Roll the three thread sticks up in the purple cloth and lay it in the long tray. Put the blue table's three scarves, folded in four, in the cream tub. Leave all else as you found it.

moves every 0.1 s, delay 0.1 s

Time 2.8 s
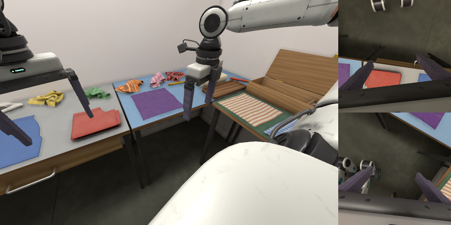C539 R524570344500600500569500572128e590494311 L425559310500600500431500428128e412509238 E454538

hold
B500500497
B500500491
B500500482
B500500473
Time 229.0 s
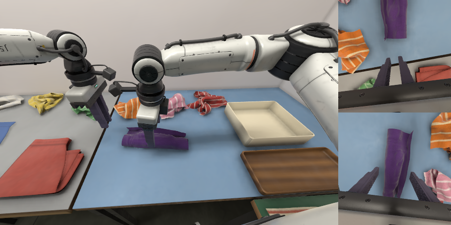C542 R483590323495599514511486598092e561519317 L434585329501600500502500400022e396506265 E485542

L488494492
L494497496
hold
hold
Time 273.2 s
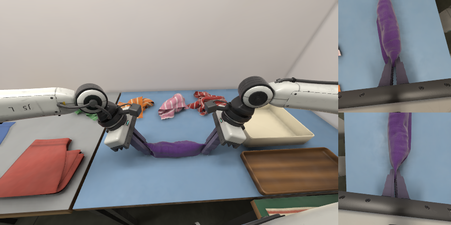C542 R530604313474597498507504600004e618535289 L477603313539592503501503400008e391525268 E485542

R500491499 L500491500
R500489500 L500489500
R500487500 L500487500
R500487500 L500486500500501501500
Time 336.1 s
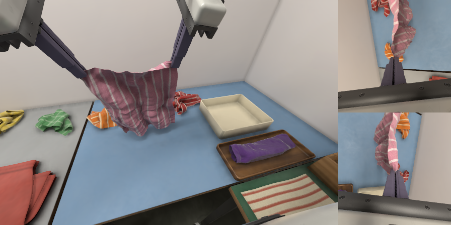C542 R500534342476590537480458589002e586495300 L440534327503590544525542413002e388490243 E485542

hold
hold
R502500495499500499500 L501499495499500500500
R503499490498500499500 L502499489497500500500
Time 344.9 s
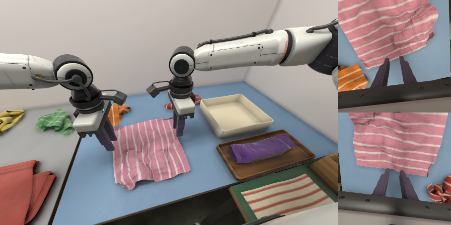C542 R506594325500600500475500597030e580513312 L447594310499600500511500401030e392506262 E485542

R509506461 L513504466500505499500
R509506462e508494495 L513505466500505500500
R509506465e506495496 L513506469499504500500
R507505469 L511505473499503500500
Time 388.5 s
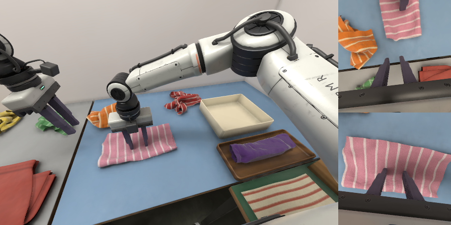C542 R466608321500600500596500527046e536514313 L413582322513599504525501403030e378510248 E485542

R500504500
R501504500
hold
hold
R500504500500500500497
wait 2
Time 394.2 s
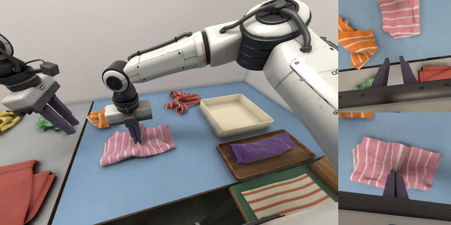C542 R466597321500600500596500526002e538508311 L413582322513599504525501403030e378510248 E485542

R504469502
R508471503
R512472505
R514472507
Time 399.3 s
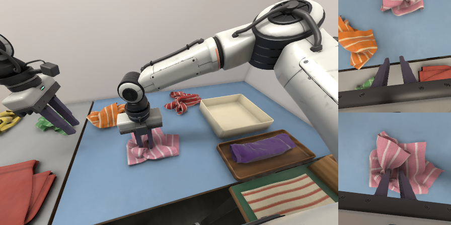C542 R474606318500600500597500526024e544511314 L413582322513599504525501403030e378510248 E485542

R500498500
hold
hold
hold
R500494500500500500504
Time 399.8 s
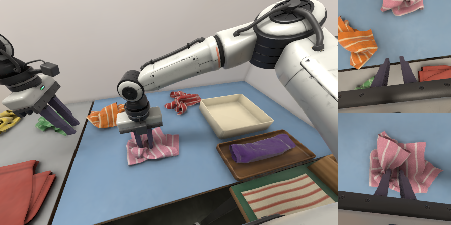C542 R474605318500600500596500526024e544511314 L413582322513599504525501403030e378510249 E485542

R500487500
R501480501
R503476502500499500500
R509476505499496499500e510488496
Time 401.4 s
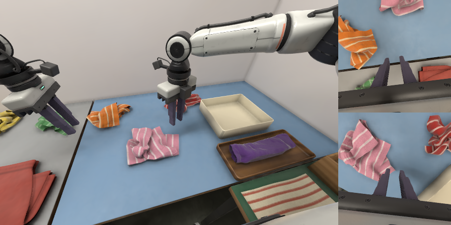C542 R504587337500600499573500569028e574508312 L412582322513599504525501403030e378510248 E485542

R501500501500499500500
R500500500
hold
hold
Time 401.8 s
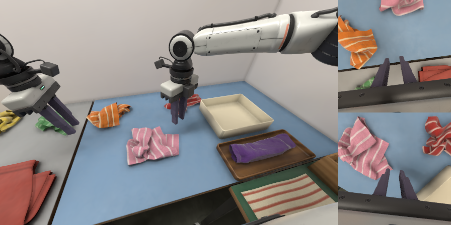C542 R505587338500600500572500570028e575509312 L413582322513599504525501403030e378510248 E485542

R500500500500498500500 L501500500500499500500
R500501500500495500500 L502500501499497500500
R500501499500491500500 L502500502499495500500
R499502499500488500500 L503500502499493500500
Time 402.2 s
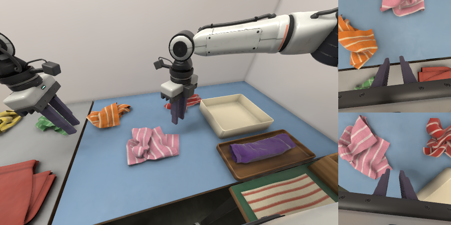C542 R505587338500600500568500574028e575509312 L413582322513599504528500404030e379510249 E485542

R499502499500486500500e499501501 L505500502499491499500
R500503498500485500500 L505500502499490499500
R500503498500484500500 L505500502498490500500
R499503499500483500500 L505500502498490500500
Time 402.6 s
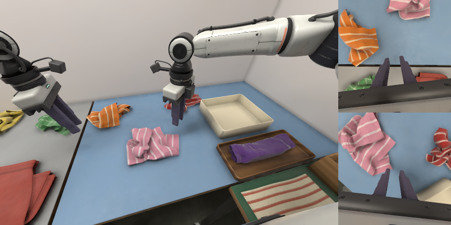C542 R505589337500600500547500588028e575511312 L415582323513599503542497409030e380510251 E485542

R499502499500483500500 L505500503499489500500
R499502498500484500500 L505500502499490500500
R499503498500484500500e500500500 L506500502499490499500
R499503499500484500500 L506500503499490499500
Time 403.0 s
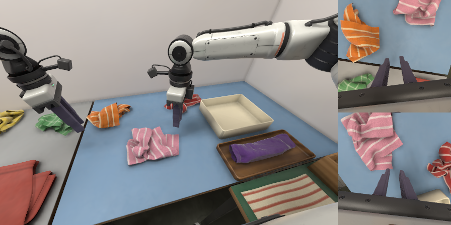C542 R505590336500600500526500597028e575512313 L417582324513599503555496416030e381509252 E485542

R499502499500484500500 L505499503499490499500
R500502499500484500500 L505499503498490500500
R500502499500484500500 L505500502498490500500
R499503498500484500500 L505501502499490500500
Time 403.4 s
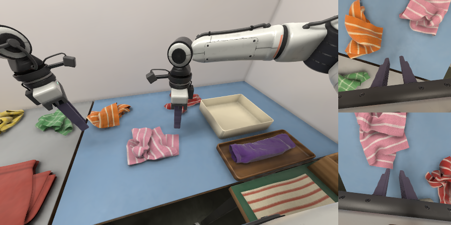C542 R504591336500600500500500600028e575513313 L420582325513599503567493426030e383508253 E485542

R499503498500483500500 L505500502499490499500
R499502499500483500500e500500500 L505500502499490499500
R499502499500484500500 L506500502498490500500
R499502498501484500500 L506500502498490500500
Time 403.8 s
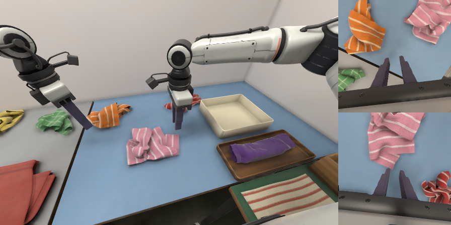C542 R504592335500600500472500596028e575514314 L423582326513599503579491440030e385507255 E485542

R500503498500484500500 L505500503499490500500
R500503499500484500500 L505500503499490499500
R499503499500484501500 L506500503499489499500
R499503498500484501500 L507501503499489500500
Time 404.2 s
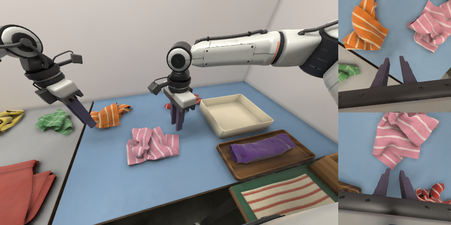C542 R504593334500600500448500586028e575516314 L425582328514599503588489454030e387506257 E485542

R499504499500484500500 L509501503498488500500e509493505
R499505499500484500500 L511501503498487500500e510493506
R499506498500483500500 L511501504499487501500
R499506498500483500500e498502501 L511501503499487501500
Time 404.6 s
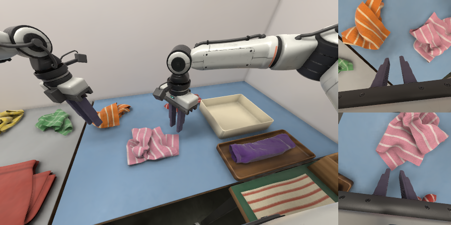C542 R503595334500600500431500572028e575518315 L429583329513599503595489470030e389504259 E485542

R498506499500484500500e497501501 L511501503498486500500
R498505499500484500500e498502501 L512502503498486500500
R499506499500484500500 L512502504498487501500
R499506499500484500500 L512501504499487501500
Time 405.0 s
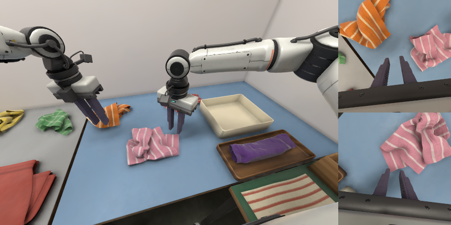C542 R502598333500600500413500549028e575519315 L435583331511599503599489493030e395502262 E485542

R499505498500484500500 L511501504499486500500
R499505498500484500500 L511501504498486500500
R499506499500484500500 L512502504498487500500
R499506499500484500500 L512502503498487501500
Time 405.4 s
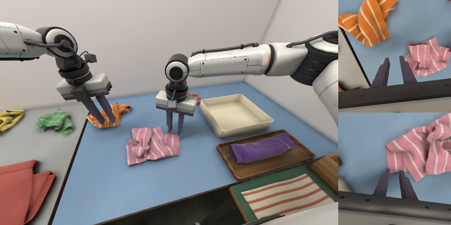C542 R502600333500600500403500526028e574522316 L440584332510599503598490515030e400501265 E485542

R498505499500485500500 L510501503499488501500
R499504499500487500500e500500500 L508501503499490500500
R500503499500491501500 L506501502499492500500
R499502499500494501500 L505501501500495500500
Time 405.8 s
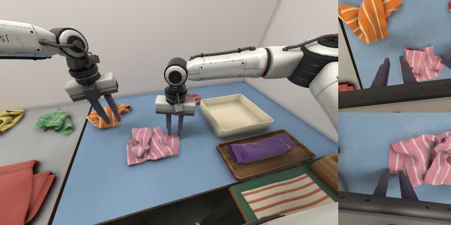C542 R502602332500600500400500507028e574522316 L443584334509600502595491529030e403501267 E485542

R499501500500497500500 L503500501500498500500
hold
hold
hold
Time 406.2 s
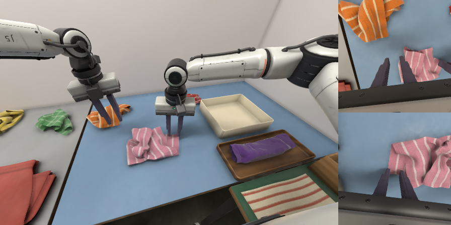C542 R501603332500600500400500503028e574523316 L444585334509600502594491532030e404500268 E485542

R501503500
R501507500
R501509500
R500509500
R500509500
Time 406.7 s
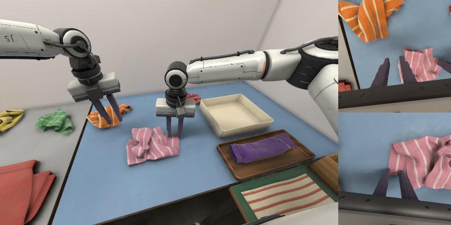C542 R502605332500600500400500503028e574524316 L444585334509600502594491532030e404500268 E485542

R500509500
hold
hold
R500500500
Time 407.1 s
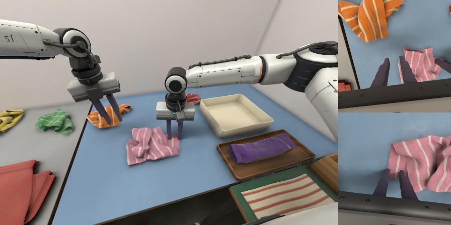C542 R502608332500600500400500503028e574526317 L444585334509600502594491532030e404500268 E485542

hold
hold
R500501500
R500503500
R500504500
hold
hold
R501504500500500500497
R501503500
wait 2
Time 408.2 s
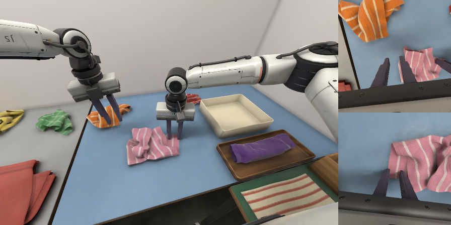C542 R502608332500600500400500503025e574526317 L444585334509600502594491532030e404500268 E485542

R500503500500500500497
hold
R500503500500500500497
hold
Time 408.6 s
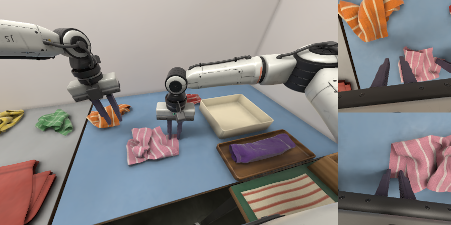C542 R502608332500600501400500503020e574526317 L444585334509600502594491532030e404500268 E485542

R500504500500500500497
hold
R500503500500500500497
hold
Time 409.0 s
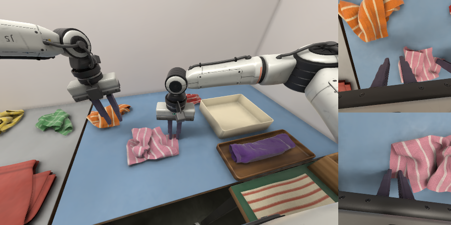C542 R502608332500600501400500503016e574526317 L444585334509600502594491532030e404500268 E485542

R500503499500500500497
hold
R500503500499500500497
hold
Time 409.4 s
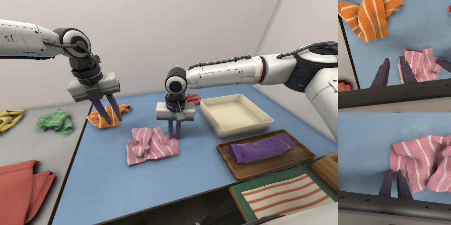C542 R502608332500600501400500503011e574526317 L444585334509600502594491532030e404500268 E485542

R500503499500500500497
hold
R500504500500500500497
hold
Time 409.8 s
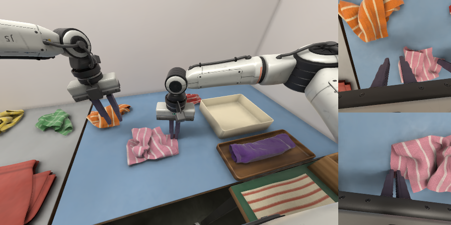C542 R502608332500600501400500503000e574526317 L444585334509600502594491532030e404500268 E485542

R501503499
hold
hold
hold
hold
hold
hold
hold
hold
hold
hold
hold
hold
hold
hold
hold
R500504500
hold
R500503499
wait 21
R500501499
R499499499499500500500
R499497499
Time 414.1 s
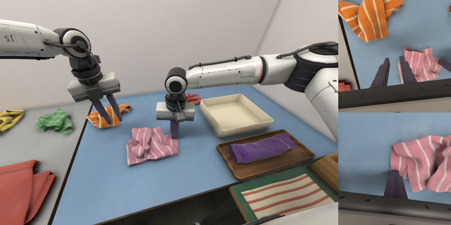C542 R502608332500600501400500503000e574526317 L444585334509600502594491532030e404500268 E485542

R499496500499499500500
R499497500
hold
hold
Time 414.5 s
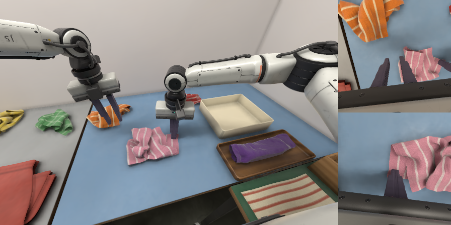C542 R501607332500600499400500503000e573526317 L444585334509600502594491532030e404500268 E485542

hold
R499499500500500500538
R498499500
R497499500501501500500
R497499500
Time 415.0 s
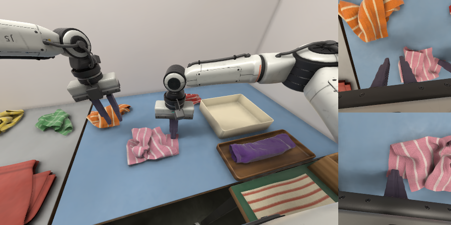C542 R500607332500600500400500503018e573525317 L444585334509600502594491532030e404500268 E485542

R498498500
R498498500
hold
hold
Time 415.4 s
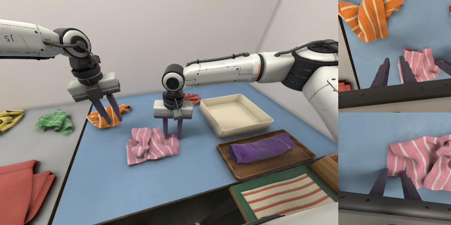C542 R500606332500600500400500503038e572525317 L444585334509600502594491532030e404500268 E485542

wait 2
R500503501
R500505501
R500506500500500499500
R500505500
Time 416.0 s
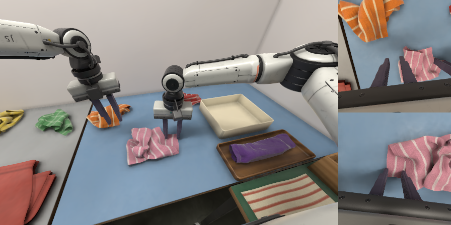C542 R499607332500600500400500503038e572526317 L444585334509600502594491532030e404500268 E485542

R500503500
hold
hold
R500501500
R500502500
hold
R500503500
hold
hold
R500503500500500500497
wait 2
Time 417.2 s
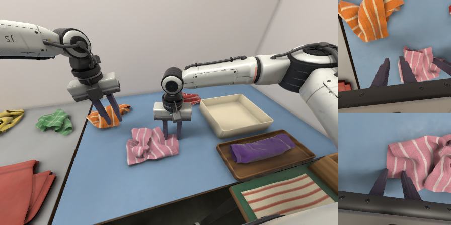C542 R499608332500600501400500503038e571526317 L444585334509600502594491532030e404500268 E485542

R500502500
hold
R501503500499500500497
hold
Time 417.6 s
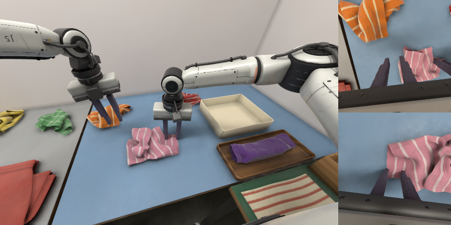C542 R499608332500600500400500503032e571526317 L444585334509600502594491532030e404500268 E485542

R501503500500500500497
hold
R500502500500500499497
hold
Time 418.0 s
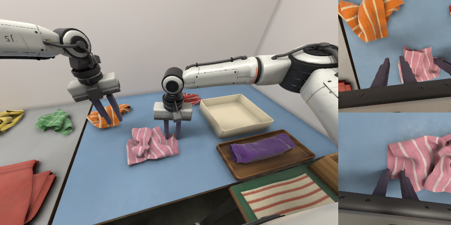C542 R500608332500600500400500503027e572526317 L444585334509600502594491532030e404500268 E485542

R500503500500500500497
hold
R501503500500500500497
hold
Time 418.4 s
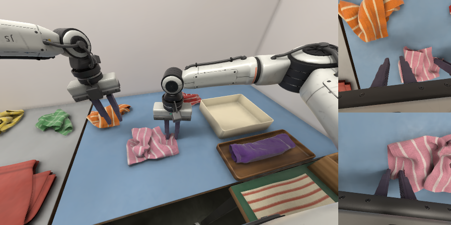C542 R499608332500600500400500503021e571526317 L444585334509600502594491532030e404500268 E485542

R501502499499500500497
hold
R500503500500500499497
hold
